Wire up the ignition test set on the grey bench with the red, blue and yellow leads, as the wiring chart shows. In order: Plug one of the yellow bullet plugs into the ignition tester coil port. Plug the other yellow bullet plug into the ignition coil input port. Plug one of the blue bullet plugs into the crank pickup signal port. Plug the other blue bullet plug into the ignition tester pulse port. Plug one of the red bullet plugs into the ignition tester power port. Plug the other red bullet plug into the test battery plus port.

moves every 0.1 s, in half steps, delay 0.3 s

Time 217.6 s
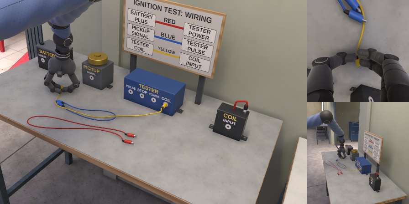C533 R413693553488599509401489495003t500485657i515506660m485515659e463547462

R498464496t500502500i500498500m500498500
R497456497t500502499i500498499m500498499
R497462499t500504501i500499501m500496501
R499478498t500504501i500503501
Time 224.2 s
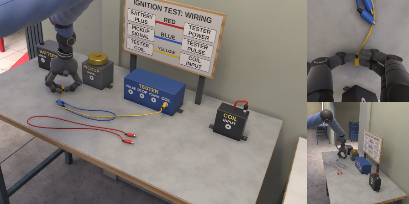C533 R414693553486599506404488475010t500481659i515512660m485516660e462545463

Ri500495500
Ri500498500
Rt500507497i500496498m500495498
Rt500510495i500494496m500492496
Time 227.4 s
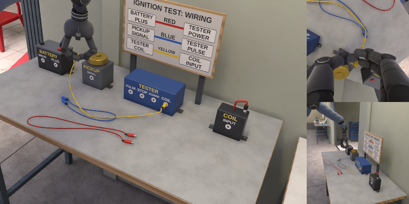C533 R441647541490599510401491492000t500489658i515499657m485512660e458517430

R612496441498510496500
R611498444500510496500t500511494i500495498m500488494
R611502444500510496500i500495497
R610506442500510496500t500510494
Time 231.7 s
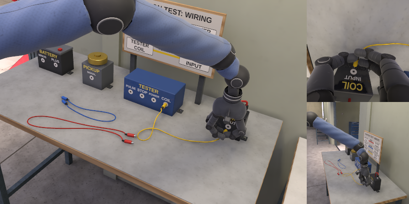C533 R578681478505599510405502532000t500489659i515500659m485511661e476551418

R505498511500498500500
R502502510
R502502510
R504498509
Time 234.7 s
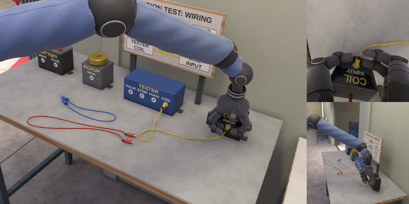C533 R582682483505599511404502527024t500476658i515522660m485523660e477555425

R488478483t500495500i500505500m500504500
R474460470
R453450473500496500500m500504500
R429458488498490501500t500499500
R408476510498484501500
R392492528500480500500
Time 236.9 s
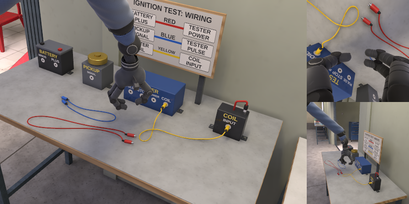C533 R489673506506599511405509469034t500471658i515527660m485527660e460517412

R388498535500478500500
R388498533502480499500
R388498533502480499500
R390500534500478500500
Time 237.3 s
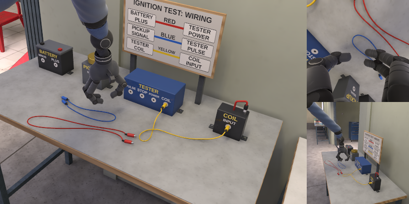C533 R461673515505599512413510452034t500471658i515527660m485527660e459517420

R407510528500480500500
R428522519502484499500
R448534512502488499500
R459538507500488500500
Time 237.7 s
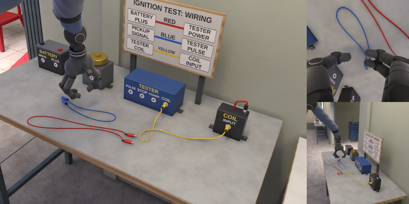C533 R438674523504599513421511439034t500471658i515527660m485527660e460521430

R468538508500490500500
R476532504502492499500
R485518500e506518517
R493504499
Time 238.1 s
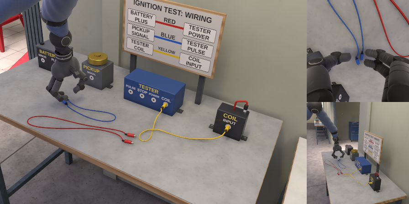C533 R427682526504599513428512432034t500471658i515527660m485527660e463529439

hold
hold
hold
R499498498
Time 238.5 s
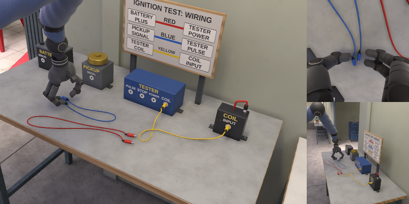C533 R425686527504599514430513430034t500471658i515527660m485527660e463531441

hold
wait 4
R500496496
hold
R499496498
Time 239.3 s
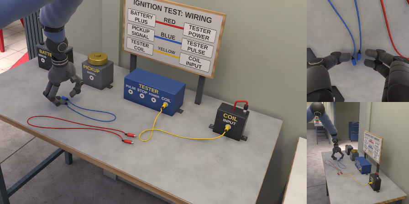C533 R425686527504599514430513430034t500471658i515527660m485527660e463531441

hold
hold
R497510497500498500500t500505500i500496500m500496500
R495524498t500506500i500495500m500495500
R495524498i500495500m500495500
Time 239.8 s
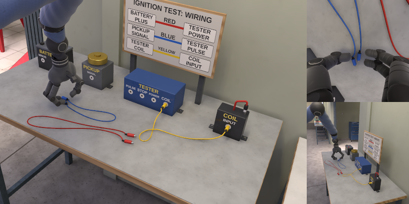C533 R425686527504599514430513430034t500471658i515527660m485527660e463530441

R496518500t500503500i500495500m500495500
R497512499t500502500i500497500
R499510498t500499500m500499500
R499504498t500504498i500495498m500496498
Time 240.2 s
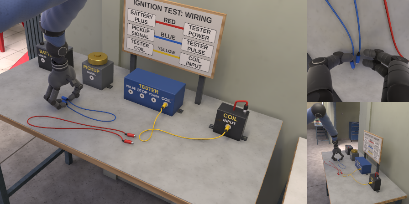C533 R424691527503599514430512430022t500477659i515522660m485522660e465535443

Rt500500499i500499499m500499499
Rt500504499i500497499m500496499
Rt500507497i500494498m500493498
Rt500502501i500498501m500498501
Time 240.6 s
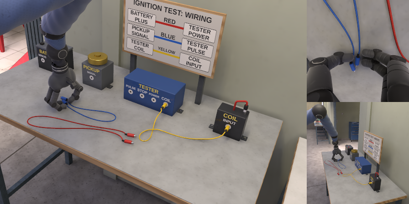C533 R424692527503599514430512430017t500479658i515518659m485519659e465536444

Rt500502502i500497502m500497502
Rt500502503i500497502m500497502
Rt500503501i500496501m500496501
Rt500504500i500495500m500495500
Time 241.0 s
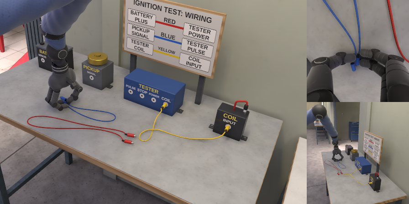C533 R424693527503599514430512430010t500483658i515515660m485515659e465536444

Rt500499500i500495500m500500499
Ri500494499
Ri500494499
Ri500494499
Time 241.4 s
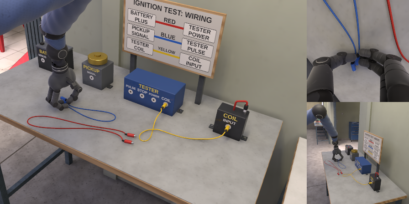C533 R424692527503599514430512430004t500485659i515511661m485512661e465536444

R498498496t500504498i500498498m500497499
Rt500505498
R499490498i500499498
R497482499
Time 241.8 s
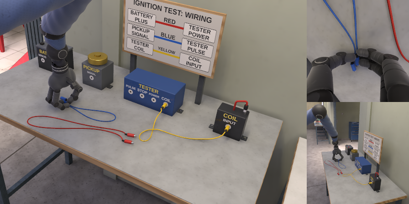C533 R424693527503599514430512430004t500484659i515506661m485513660e465536444

R497472499t500505498i500496498m500496498
R498464496m500495498
R498458496t500506497
R498456496i500495497m500494497
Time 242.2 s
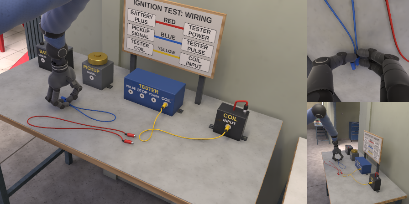C533 R424691527503599514430512430003t500485659i515507660m485513660e465535443

R499470498t500507496
Ri500494497m500493497
hold
hold
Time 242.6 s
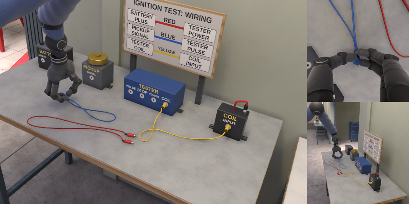C533 R424682527503599514430513430002t500485659i515507660m485513661e463529439

hold
R500486504501516502500t500508496m500492496
R503476512500538504500
R507466521498558505500t500508495i500494496e499502507
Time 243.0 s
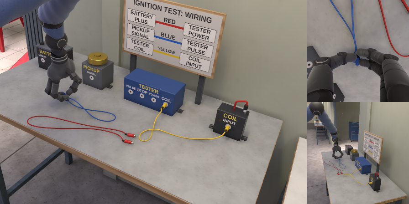C533 R424682527503599514430512430002t500485659i515506660m485513661e463529439

R512462527499574507500t500509495i500495497m500490496e500506511
R516464535500582509500t500510494i500496498m500489495e506518513
R516474541500584509500i500496498m500489494e512530517
R518486545501584508500t500511493i500495498m500487493e513540525
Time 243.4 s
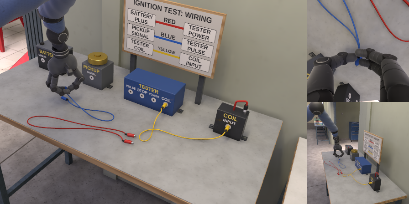C533 R426676531505599512407509463000t500487659i515501657m485514661e462529440

R519494546503580507500t500512493m500486493e514544527
R520504544504568505500
R518512540503550503500t500513492i500495497m500485492
R516518535503532501500m500484491
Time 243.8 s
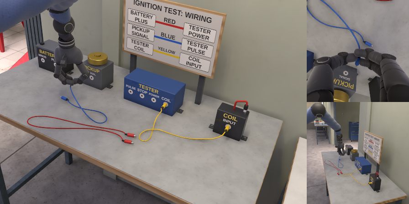C533 R430673540505599511402503517000t500488659i515500657m485514662e464533442

R513522529502516499500
R512522523502506499500
R511522519t500510494i500497498m500486493
R505512511t500507496i500499500m500489494
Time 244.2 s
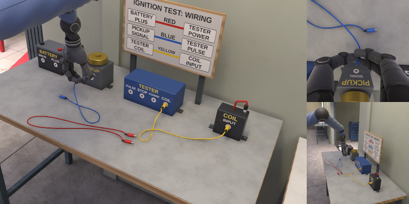C533 R434678550506599510413500549000t500488659i515499657m485514662e467544450

R501502502
hold
hold
hold
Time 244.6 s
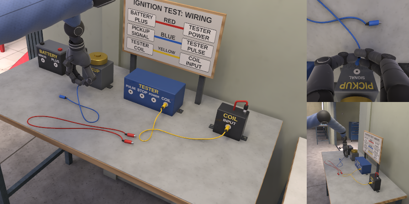C533 R436681553506599511413500550000t500488659i515500658m485514662e467547452

R499498498
hold
hold
hold
R503494501500494500500
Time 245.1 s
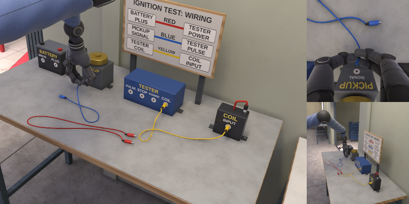C533 R436681553506599511413500550000t500488659i515500658m485514662e467547452

R506494504500488500500
R508494507497484499500
R510494509497482499500
R510496509499486498500
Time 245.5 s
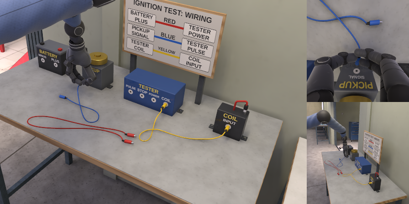C533 R437681553506599511411500546000t500488659i515500658m485514662e467547452

R508496507500490500500
R506494508
R505496511
R504500509
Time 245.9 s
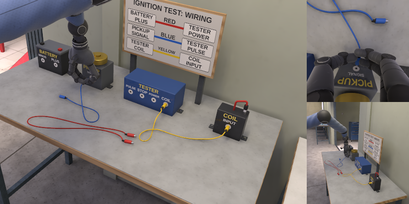C533 R439681556505599510407501536000t500488659i515500658m485514662e466547454

R503502507
R503500507
R505496506
R506494508t500509494i500497498m500488494
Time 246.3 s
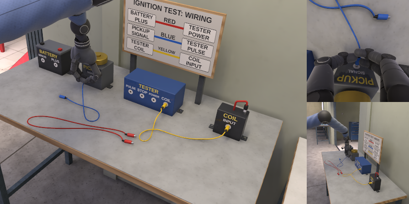C533 R440681558505599510407501536000t500488659i515500658m485514662e466548455

R507496510t500510493m500487493
R507498510t500512492i500496497m500486492
R508496512t500513491i500495497m500484491
R508494514t500514491i500494497m500482490
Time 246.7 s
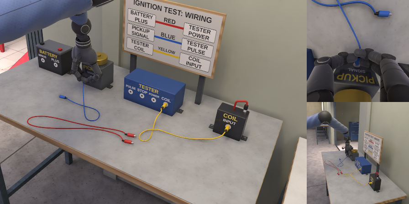C533 R441681559505599510407501535000t500488659i515500657m485514662e466548456

R508492512t500514490i500493496
Rm500481489
hold
hold
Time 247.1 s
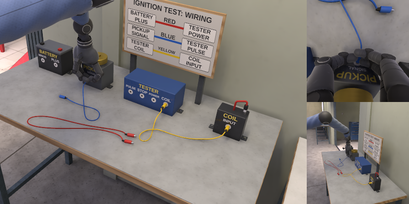C533 R442682561505599510406501535000t500489659i515499657m485515663e466549457

Rt500507496i500496498m500490495
R501494502t500500501i500499500m500499500
R500494500t500498500i500502500m500501500
R499496498t500497500i500503500m500503500
Rt500496500i500504500m500504500
R496498495t500493500i500512501m500508499
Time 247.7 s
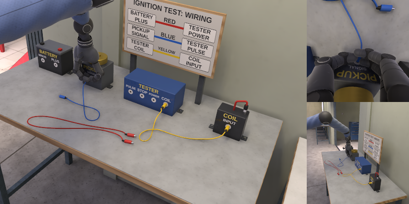C533 R442681562505599510406501535000t500488659i515499658m485515663e466549457

R491498491498506501500t500491500i500521502m500512498
R488500488498510501500i500522502m500510497e500504504
R487502486498512501500i500520502m500501498
R489500485498510501500i500508501m500496499
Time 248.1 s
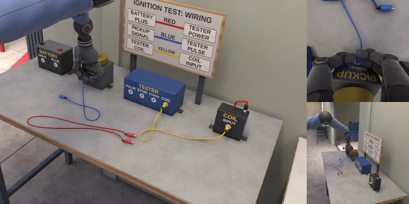C533 R442682561505599509407501537014t500480659i515510657m485523662e466549457

R493498490499506503500i500499502m500495500
R496496495i500495501
hold
hold
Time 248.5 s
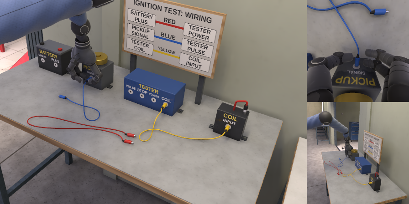C533 R440682559504600508410500543026t500477659i515526660m485523660e466549457

hold
R498496496
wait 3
R498496496t500500499i500499500m500499500
R498496495499502498500t500504497i500496498m500496498
Rt500504500i500495500m500495500
R498498496500500500500m500495500
